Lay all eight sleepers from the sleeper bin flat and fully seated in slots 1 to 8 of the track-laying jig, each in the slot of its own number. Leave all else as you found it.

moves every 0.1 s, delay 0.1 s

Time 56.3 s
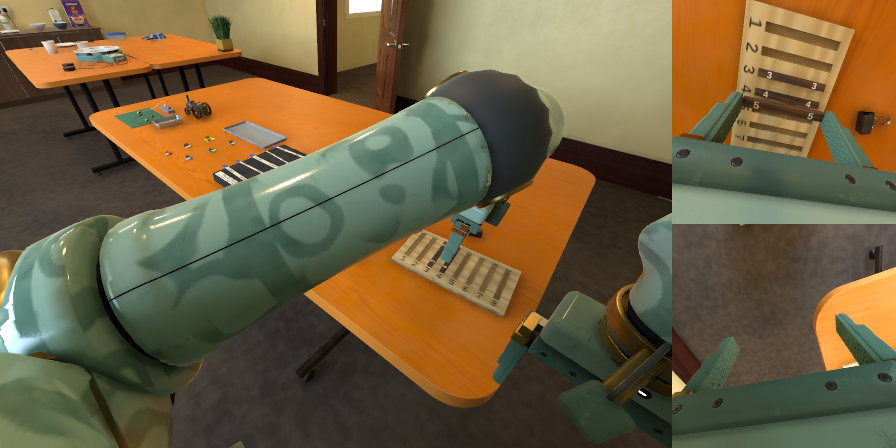C539 R556581274500600500434500575110e603524219 L563602356489599505561503579089e527522300

R499498500e497494497 L499498500501500500500e496499502
Re498496498 L499498500e498499501
L500499500e499499501
R500499499
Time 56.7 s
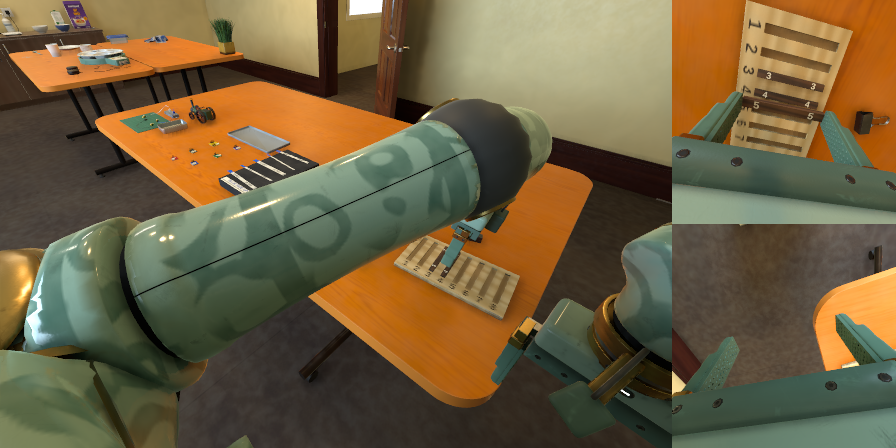C539 R558586276500600500434500575110e603526220 L565606358489599506561502579089e527526303

hold
hold
hold
L506507495
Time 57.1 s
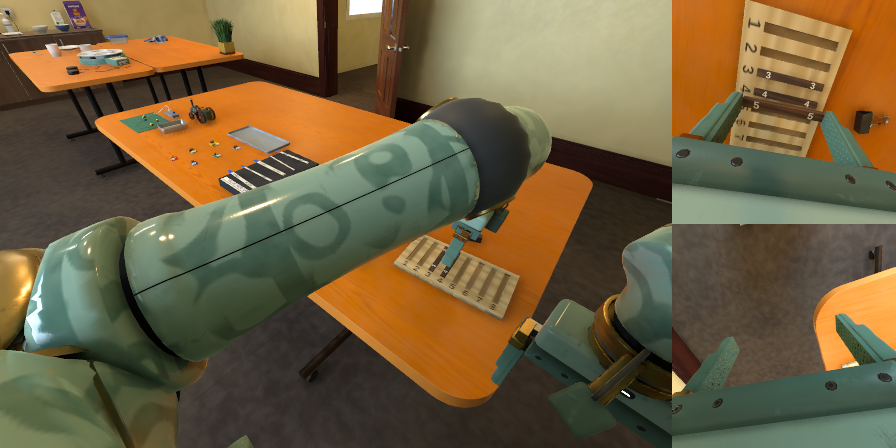C539 R558586276500600500434500575110e603526220 L565606358489599506561502579089e527526303

L512515492500501500500e505520497
L514518491500501501500e505526496
L512514493e503523497
L507507495
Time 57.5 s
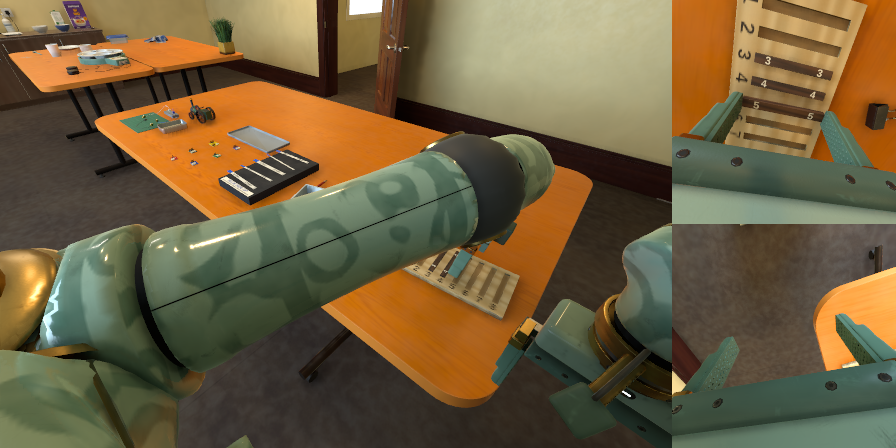C539 R558586276500600500434500575110e603526220 L569612355488599505562503579089e529533302

hold
hold
hold
hold
L499499500
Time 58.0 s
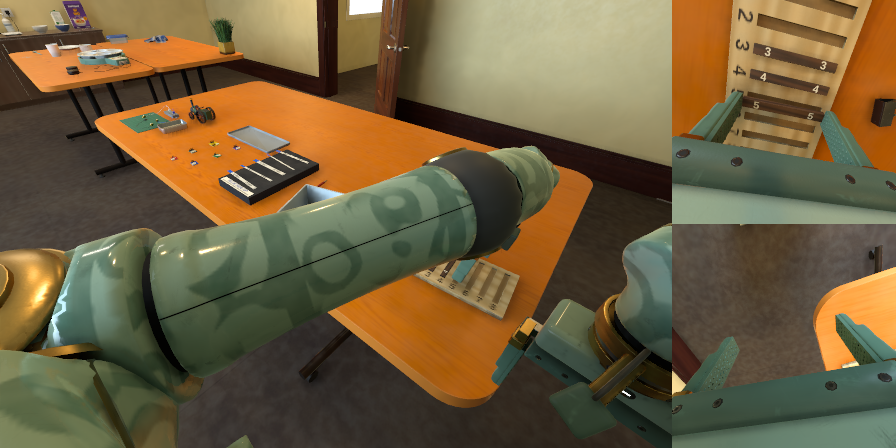C539 R558586276500600500434500575110e603526220 L571613354488599505562503578089e529536301

L499501500
L499506500
L499508501
L499506500e501507499
L500503500500500499500e501505497
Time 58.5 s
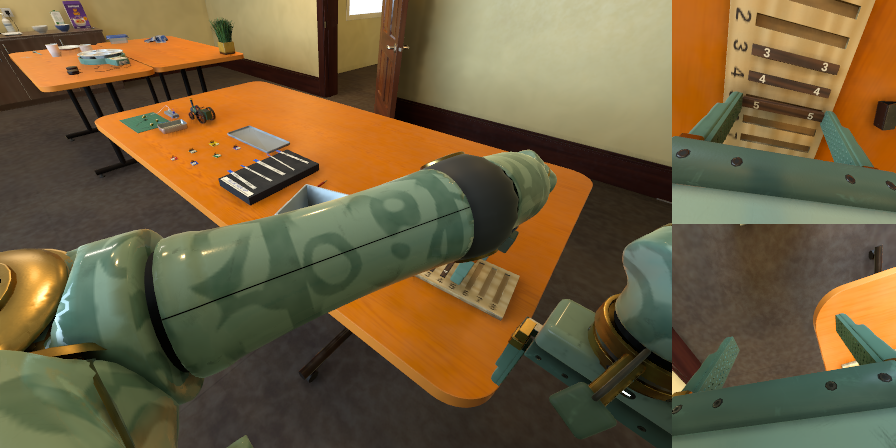C539 R558586276500600500434500575110e603526220 L570615354488599505562503578089e529538302

hold
L500500501500500497500
L500501500498500494500
L500501499497500492500
